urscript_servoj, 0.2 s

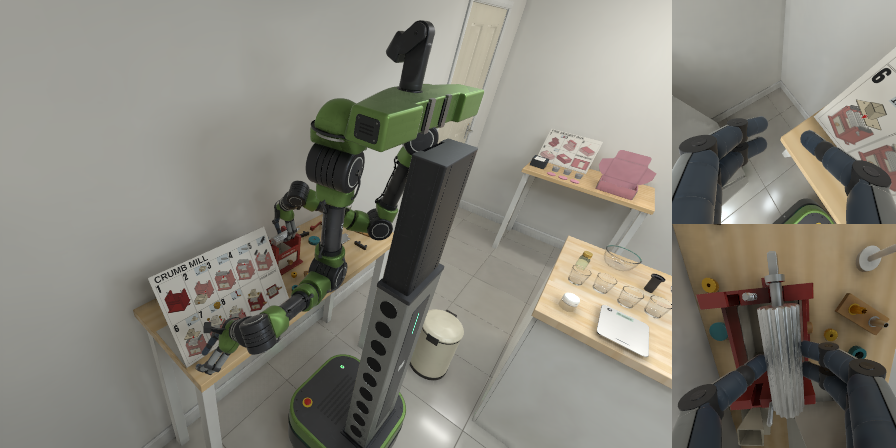R joints -45 5 111 -27 -86 -141, 434 56 154, 0 -1 -100, -100 0 0, 28, tips 0 -23 145, 12 22 146, -12 23 146. L joints 100 -11 114 56 -107 41, 171 592 123, 41 50 -77, 78 -63 0, 32, tips 0 25 145, 12 -24 146, -12 -24 147. Torso joints 789. Base. Camera -421 886 981, 49 -69 -53, -76 -64 11
servoj([-0.7785, 0.0910, 1.9357, -0.4754, -1.5020, -2.4616]) # right
rq_move(197) # right
set_thumb([0.000, -0.023, 0.145]) # right
set_index([0.012, 0.022, 0.146]) # right
set_middle([-0.012, 0.023, 0.146]) # right
servoj([1.7536, -0.1880, 1.9814, 0.9782, -1.8715, 0.7147]) # left
rq_move(190) # left
set_thumb([0.000, 0.025, 0.145]) # left
set_index([0.012, -0.024, 0.146]) # left
set_middle([-0.012, -0.024, 0.147]) # left
set_torso([0.789])
set_base([0.000, 0.000, 0.0000])

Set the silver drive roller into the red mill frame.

servoj([-0.7795, 0.0780, 1.9109, -0.4769, -1.4684, -2.4430]) # right
rq_move(228) # right
set_thumb([0.000, 0.001, 0.135]) # right
set_index([0.012, 0.000, 0.137]) # right
set_middle([-0.012, 0.001, 0.138]) # right
set_index([0.012, -0.025, 0.146]) # left
set_base([0.000, 0.000, -0.0002])
